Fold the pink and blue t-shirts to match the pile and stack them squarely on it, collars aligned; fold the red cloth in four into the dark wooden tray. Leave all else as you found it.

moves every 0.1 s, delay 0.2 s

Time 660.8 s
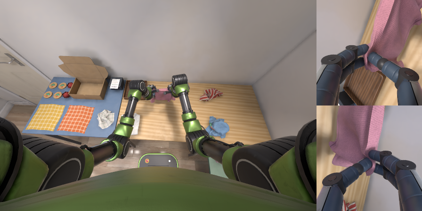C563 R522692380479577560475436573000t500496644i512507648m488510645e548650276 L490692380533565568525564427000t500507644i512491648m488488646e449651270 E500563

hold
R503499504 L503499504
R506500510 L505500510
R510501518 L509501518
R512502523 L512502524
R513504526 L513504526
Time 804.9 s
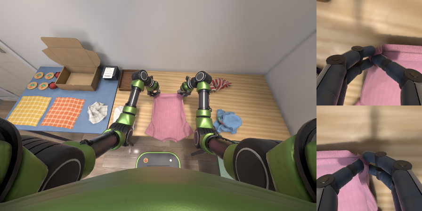C563 R548695374500599515600500501000t500488643i512499644m488499644e557649279 L489695374499600508600500501000t500512643i512501645m488501645e452646283 E500563

R500513525 L500513524501500499500
R500514525501500500500 L500514525503500499500
R500514524 L500514524504500500500
R500514524502500500500 L500514524504500500500
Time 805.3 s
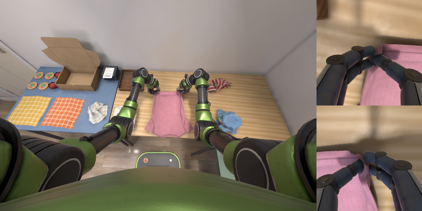C563 R547700382500599514600500500000t500488643i512499644m488499644e558645287 L489700382500600509600500501000t500512643i512501645m488501645e453642291 E500563

R500514524502500500500 L499514524504500500500
R500515524502500500500 L499515524504500500500
R500515523502500500500 L499515523505500500500
R500513520 L500513520
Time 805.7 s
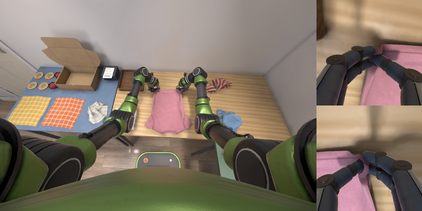C563 R547705390500599515600500501000t500488643i512499644m488499644e558641295 L489704390500599513600500501000t500512643i512501645m488501645e454638297 E500563

R500510515502500500500 L500510515503500500500
R500505509 L500506509
hold
L499500500501500500500
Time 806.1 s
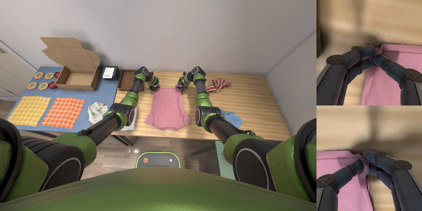C563 R547709397500599516600500501000t500488643i512499644m488499644e559635302 L489709396500599516600500501000t500512643i512501645m488501645e455633304 E500563

R499499499
hold
hold
hold
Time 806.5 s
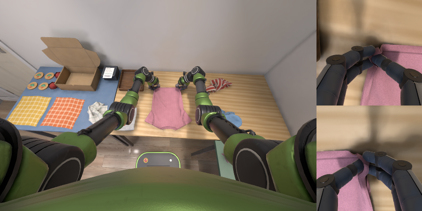C563 R547709398500599517600500501000t500488643i512499644m488499644e559634304 L489709397500599517600500501000t500512643i512501645m488501645e455632305 E500563

hold
L500499497
hold
hold
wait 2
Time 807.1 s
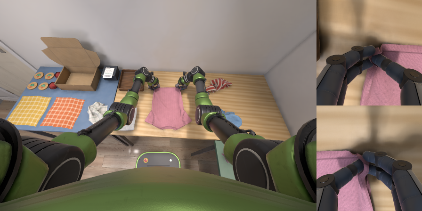C563 R547709398500599517600500501000t500488643i512499644m488499644e559634304 L489710397500599517600500501000t500512643i512501645m488501645e455632305 E500563

Rt500521489i500486492m500486492 Lt500479489i500515491m500515491
Rt500508496i500502498m500502498 Lt500492496i500499498m500499498
Rt500492501i500520502m500517502 Lt500508501i500481501m500481501
Rt500486502i500523502m500523502 Lt500514502i500477502m500478501
Rt500483503i500526502m500526502 Lt500517503i500474502m500474501
Rt500490502i500514501m500515501 Lt500510502i500486501m500486501
Rt500497501i500506501m500507501 Li500494501m500494501
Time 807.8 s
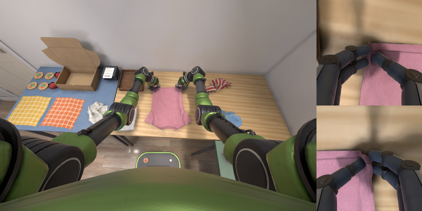C563 R547710397500599517600500501012t500483643i512512645m488511645e559634304 L489710397500599517600500501011t500517644i512488645m488488645e455632305 E500563

Rm500500501
Ri500499500m500499500 Li500501500
Rm500499500 Lt500499500
hold
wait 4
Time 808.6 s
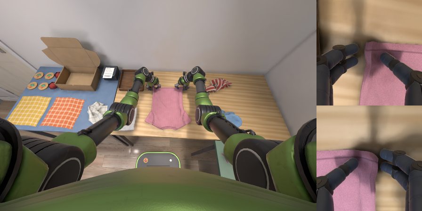C563 R547710398500599517600500500034t500474646i512525647m488525647e559634304 L489710397500599517600500501034t500526645i512475646m488475647e455632305 E500563

hold
R501497499 L499496499
R502492498 L498492498
R503486497 L496486498
R505480496 L494481497
R506476494 L492476496499500500500
R507474493 L492474495498500500500
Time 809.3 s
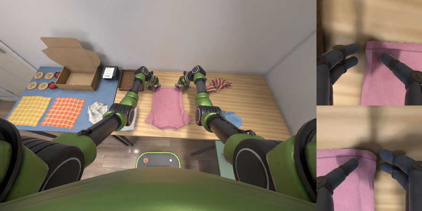C563 R548707397500598517600500501034t500474646i512525647m488525647e559635303 L488707397500599517600500501034t500526645i512475646m488475647e455633304 E500563

R507473492 L492473494497500500500
R507474491 L492474492497500500500
R507474490 L492474490497500500500
R507474489 L492474488497500500500
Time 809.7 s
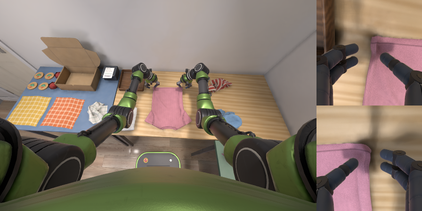C563 R550699395500598517600500500034t500474646i512525647m488525647e560637300 L486699396500599515600500501034t500526645i512475646m488475647e454635302 E500563

R507474487 L493474487497500500500
R507475485 L493475485496500500500
R506477486 L494477485
R504481487 L495481487497500500500
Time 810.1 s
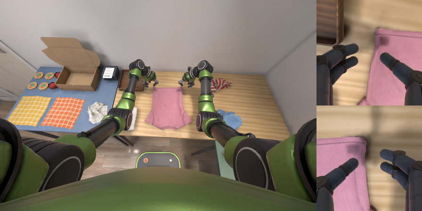C563 R553691392500598518600500501034t500474646i512525647m488525647e560639297 L483691392500599512600500501034t500526645i512475646m488475647e452637299 E500563

R503486491 L497487490
L498493494
hold
hold
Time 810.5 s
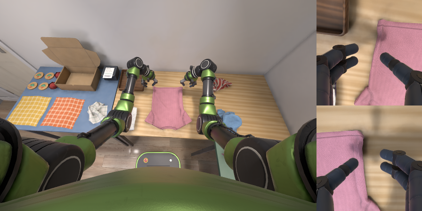C563 R554685389500598517600500500034t500474646i512525647m488525647e561641294 L482685388500600509600500501034t500526645i512475646m488475647e452638298 E500563

hold
R499497498 L500496499
R499491498e500491502 L500490499e500490502
R499482498e500482502 L500481499e500481502
R500472499e500473502 L500472499e500473503
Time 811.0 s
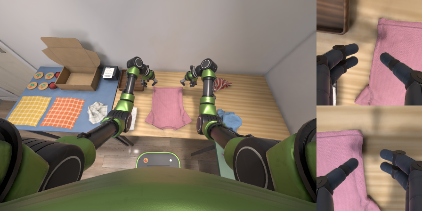C563 R554685388500599517600500500034t500474646i512525647m488525647e561641293 L482685388500600509600500501034t500526645i512475646m488475647e452638297 E500563

R500466499e500470503 L499466499e500470503
R500466499e500470503 L499467498e500470503
R499467499e500470503 L499468499e500470503
R499471499e500470502 L500472498e500470502
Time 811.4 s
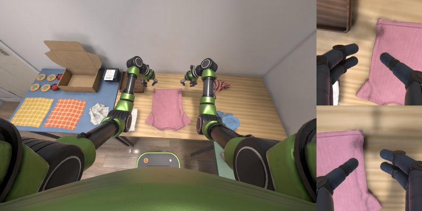C563 R554684388500599517600500501034t500474646i512525647m488525647e561642293 L482684388500600509600500501034t500526645i512475646m488475647e452639297 E500563

R499473499e500470502 L500474499e500470502
R500479499e500472501 L500479499e500472502
hold
hold
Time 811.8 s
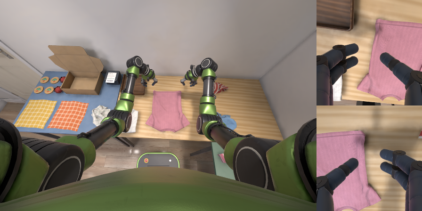C563 R554684388500599517600500501034t500474646i512525647m488525647e561642294 L482684388500600509600500501034t500526645i512475646m488475647e452639297 E500563

hold
hold
R497500491500499499500t500501500m500499500 L501500491500501500500t500499500m500501500
R495502482499499499500i500499500 L503502482t500496499i500503499m500504499
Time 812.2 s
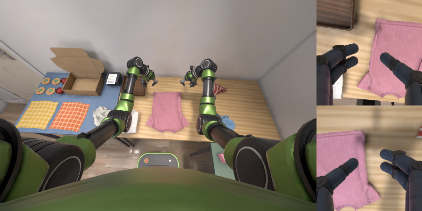C563 R554685388500599517600500500034t500474646i512525647m488525647e561641293 L482685388500600509600500501034t500526645i512475646m488475647e452638297 E500563

R492506468498498499500 L506506468499502500500t500499500i500499500m500501500
R490509459497498500500 L508509458498503500500i500501500
R488513453496497500500 L509513452498503500500
R488515451496497500500 L509515451498503500500
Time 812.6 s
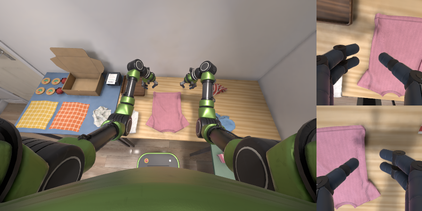C563 R553686382500599516600499502033t500475646i512524647m488524647e560643289 L483686382500600508600500499030t500524645i512476646m488477646e452641293 E500563

R488517452496497500500 L509517451498503500500
R489518452495497500500 L509518452497503500500
R489519453495496500500 L509519452497504500500
R490519454495496499500 L509519453
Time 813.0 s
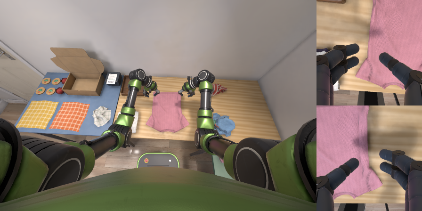C563 R549691368500599512600499505032t500475646i512524646m488524647e558649278 L486691367500600506600500496031t500524645i512476646m488476647e451647282 E500563

R490520454496497499500 L508521454498504500500
R491521454496497499500 L508522454498503500500
R491523454496497500500 L508523455498503500500
R492523456496497500500 L507523455498503500500
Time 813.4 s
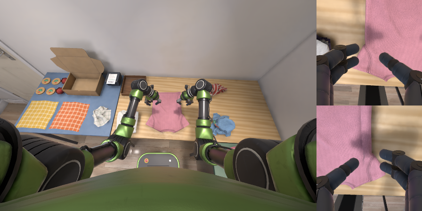C563 R546698353500600507600499509032t500475646i512524646m488524647e556652266 L489698352500600504600500492031t500524645i512476646m488476647e450651270 E500563

R492524456496497500500 L507523456497503500500
R493524456496497500500 L507524456497504500500
R493525455497497500500 L507525455
R493526454498497500500 L507526453499503500500
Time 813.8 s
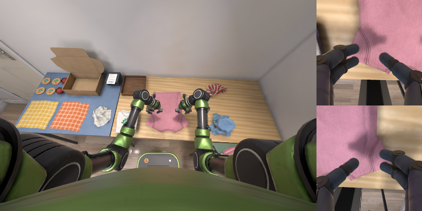C563 R544705339500600503599499512032t500475646i512524646m488524647e555654255 L492705339500600501599500489031t500525645i512476646m488476647e448654259 E500563

R493528453499497500500 L506527452500503500500
R494530454499497500500 L505530454500503500500
R495533463 L504534463
R497536474500498500500 L502536475500502500500
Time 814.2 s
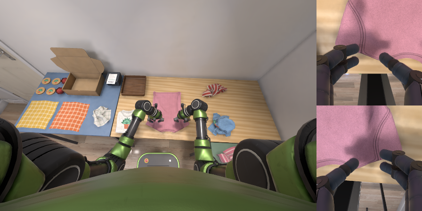C563 R542714324500600500599499516032t500475646i512524646m488524647e554655242 L494714324500600500599500485031t500525645i512476646m488476647e445655248 E500563

R499535487 L501535486
R500531494500499500500 L500530494
R500521498 L500520498
L500510499
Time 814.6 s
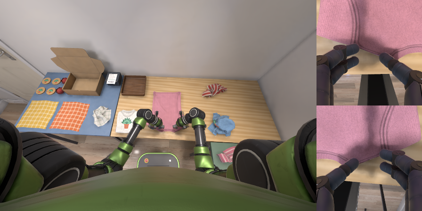C563 R541725317500600500598500518032t500475646i512524646m488524647e554654235 L495725316500600500599500483031t500525645i512476646m488476647e442655242 E500563

R500503499 L500503499
hold
hold
hold
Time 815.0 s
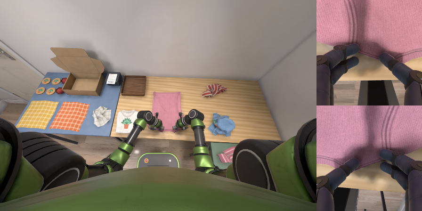C563 R541729316500600500598500518032t500475646i512524646m488524647e554654235 L495729316500600500599500483031t500525645i512476646m488476647e442655242 E500563

hold
hold
L500500500
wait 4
R500501499 L500501499
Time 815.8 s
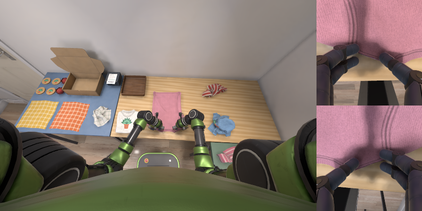C563 R541729316500600500598500518032t500475646i512524646m488524647e554654235 L495729316500600500599500483031t500525645i512476646m488476647e443655243 E500563

L500502499
R500502499 L500503499
R500502499 L500503499
R500502499 L500503499
hold
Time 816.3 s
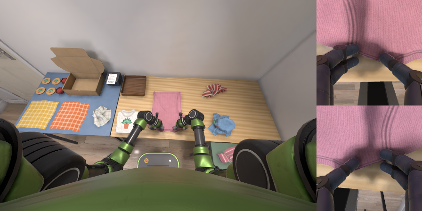C563 R541730316500600500598500518032t500475646i512524646m488524647e554654235 L495730316500600500599500483031t500525645i512476646m488476647e443655243 E500563

L500502499
R499501499 L500503499
Lt500501500
Li500499501
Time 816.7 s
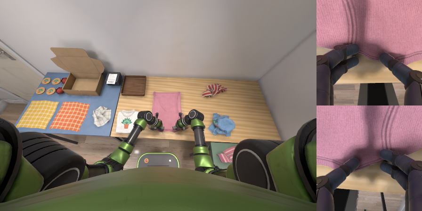C563 R541730316500600500598500518032t500475646i512524646m488524647e554654236 L495731316500600500599500483031t500524645i512476646m488476647e443655243 E500563

hold
R500500500
Lt500502501
hold
R500500499
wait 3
R500501499 Lt500503501
hold
hold
R500501500 Li500498501
hold
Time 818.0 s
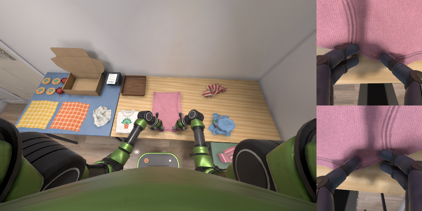C563 R541731316500600500598500518032t500475646i512524646m488524647e554654236 L496731317500600500599500483031t500525646i512476647m488476647e443655243 E500563

hold
R500501499
L499502499
hold
hold
Ri500500501
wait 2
Rt500505500i500495500m500495500 Lt500495500i500505500m500505500
hold
Rt500505500i500495500m500495500 Lt500495500i500505500m500505500
Rt500505500i500495500m500495500 Lt500495500i500505500m500505500
Rt500505500i500495500m500495500 Lt500495500i500505500m500505500
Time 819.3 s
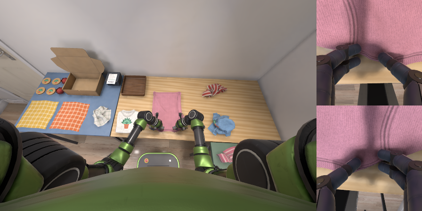C563 R541731316501600500598499518025t500479646i512521647m488520647e554654236 L495731317500600500599500483025t500522646i512480647m488480647e443655243 E500563

Rt500505500i500495500m500495500 Lt500495500i500505500m500505500
Rt500506500i500495500m500495500 Lt500494500i500505500m500505500
Rt500506500i500496500m500495500 Lt500494500i500505500m500505500
Rt500506499i500496500m500495500 Lt500499500i500505500m500505500
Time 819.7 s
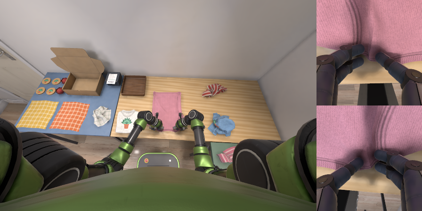C563 R541731316500600500598500518016t500483646i512516646m488515647e554654236 L496731317500600500599500483016t500518646i512485647m488485647e443655243 E500563

Rt500502499i500496500m500495500 L499502498i500505500m500505500
Ri500496500m500495500 Li500505500m500505500
Ri500496501m500494500 Li500506500m500505500
Ri500496501m500494500 Li500506500m500505500
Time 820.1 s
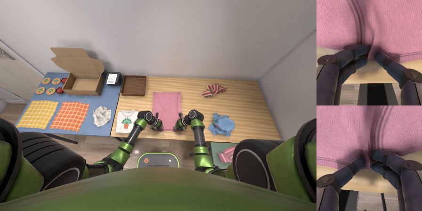C563 R541731316500600500598500518008t500486646i512511646m488510647e554654236 L496731317500600500599500483009t500516646i512490647m488491647e443655243 E500563

Rt500501500i500496500m500494500 Li500506500m500506500
Ri500495500m500494500 Li500506500m500506500
Ri500495500 Lt500494498i500504498m500504498
Ri500495500 Lt500482492i500512493m500512493
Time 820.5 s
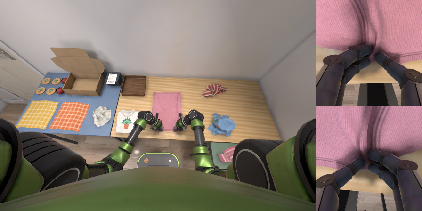C563 R541731316500600500598500518003t500485646i512507647m488504647e554654236 L496731317500600500599500483003t500516646i512496647m488496647e443655243 E500563

Ri500499500m500498499 Lt500472485i500519488m500519488
R500502499t500513495i500493496m500490495 Lt500471484i500520488m500521487
Rt500524488i500485491m500482490 L499501499t500473485m500520488
R500501499t500530482i500479487m500477485
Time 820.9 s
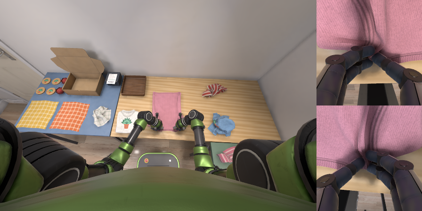C563 R541731316500600500598500518000t500485646i512503646m488501647e554654236 L495731316500600500599500483000t500512644i512500645m488500645e443655243 E500563

Ri500481489 L499502499
Rm500478486
Ri500483490
R501501500
L499502499
hold
Rt500528484
hold
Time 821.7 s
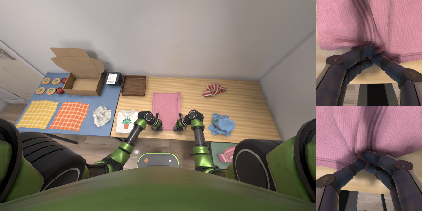C563 R541731316500600500598500518000t500487645i512499644m488499646e554654236 L496731316500600500599500483000t500511644i512501644m488500645e443655243 E500563

hold
R500502499
hold
R500501499
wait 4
L499502499500500500500
hold
R501502500
hold
R501501500
hold
hold
R499496500 L500498500
R498491501 L501492500
R497483502 L503484502
